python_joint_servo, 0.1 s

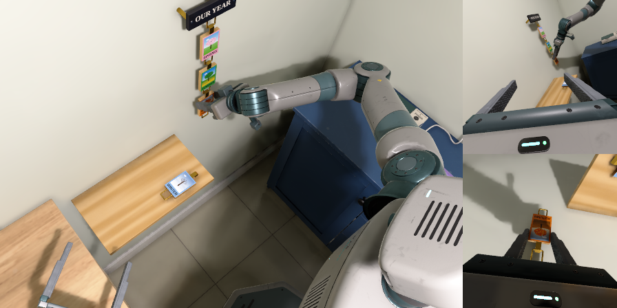R joints 43 58 -59 119 23 -77 72, 653 -382 1041, 67 -19 -72, 25 97 -2, 57. L joints 7 48 -14 112 121 -44 89, 553 191 1136, 39 -92 -7, -86 -34 -37, 128. Torso joints 885. Base. Camera 245 263 2062, 20 -45 -87, -83 -55 9
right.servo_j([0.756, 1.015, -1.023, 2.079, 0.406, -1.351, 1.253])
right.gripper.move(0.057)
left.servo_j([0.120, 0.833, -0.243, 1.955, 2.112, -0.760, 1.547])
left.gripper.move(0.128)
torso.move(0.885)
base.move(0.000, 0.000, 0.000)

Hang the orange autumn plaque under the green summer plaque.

right.servo_j([0.756, 1.015, -1.023, 2.079, 0.407, -1.352, 1.252])
right.gripper.move(0.074)
